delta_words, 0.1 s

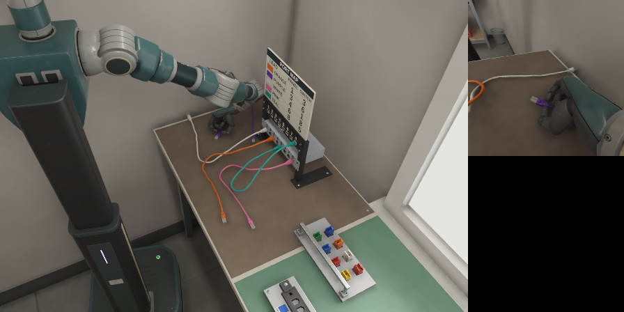R -60 1085 1141, -16 88 -44, -94 0 33, 6, tips 17 32 106, 18 62 108, 6 43 74, -10 40 66, -22 39 60. Base. Camera 1908, 0 73 68, 100 0 0

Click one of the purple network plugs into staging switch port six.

R right 1 down 5 near 1 tipaway 0 open 1t500500500i500500500m500500500r500500500l500500500
